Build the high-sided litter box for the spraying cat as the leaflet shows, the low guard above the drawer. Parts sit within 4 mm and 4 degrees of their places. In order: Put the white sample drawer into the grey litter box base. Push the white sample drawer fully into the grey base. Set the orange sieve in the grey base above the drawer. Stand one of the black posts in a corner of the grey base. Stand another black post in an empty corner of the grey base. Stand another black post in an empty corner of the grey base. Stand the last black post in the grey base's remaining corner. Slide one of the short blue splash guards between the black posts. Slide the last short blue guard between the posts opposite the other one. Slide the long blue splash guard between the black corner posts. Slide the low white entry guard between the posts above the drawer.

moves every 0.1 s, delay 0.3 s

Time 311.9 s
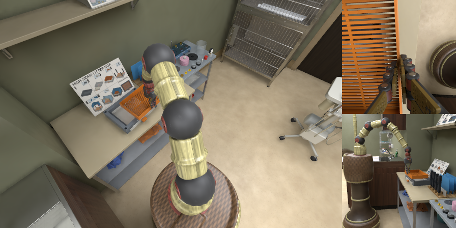C555 R458732431499600502578502437004e487584363

R466509495
R477505496
R489500498
hold
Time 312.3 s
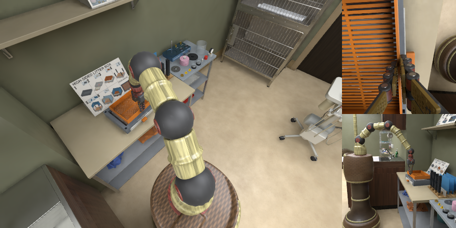C555 R443738428498600501578502438004e477591363

hold
hold
R501501499502500501500
R502504499502499502500
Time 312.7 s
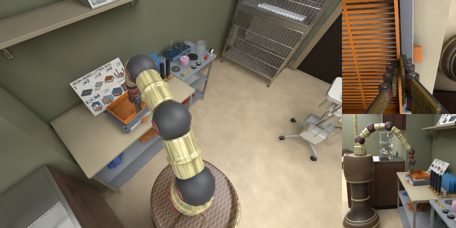C555 R440738428497600502578503438004e475592363

R502505498
R502505499
R501507499
R500508499
